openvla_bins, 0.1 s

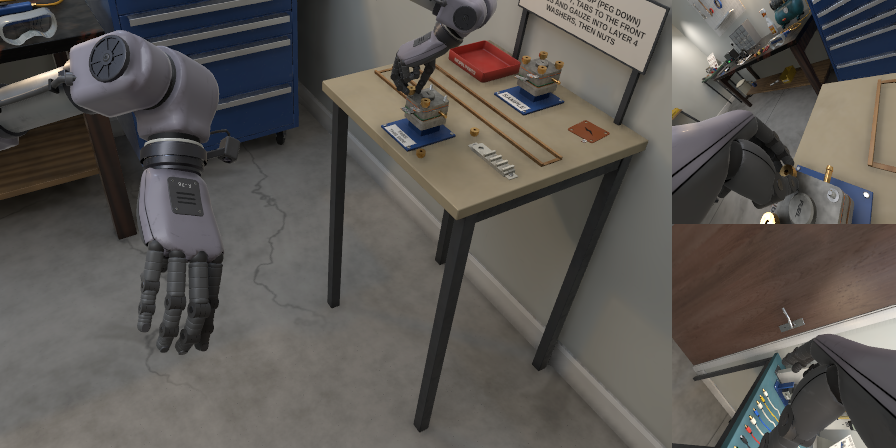R -172 84 661, -38 87 31, 56 49 -67, 96, tips 15 -12 123, 26 105 124, 5 106 125, -16 106 122, -40 102 103. L 166 -298 1389, -2 76 65, 98 15 -13, 9, tips 16 -35 124, 22 -60 125, 5 -58 125, -12 -43 56, -28 -40 51. Base. Camera 797, 3 -75 -66

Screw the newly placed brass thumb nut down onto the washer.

128 128 128 128 128 128 255 128 128 128 128 128 128 128 128 128 128 128 128 128 128 128 128 128 128 128 127 127 0 127 132 130 128 127 128 128 127 129 128 128 128 128 128 128 128 128 128
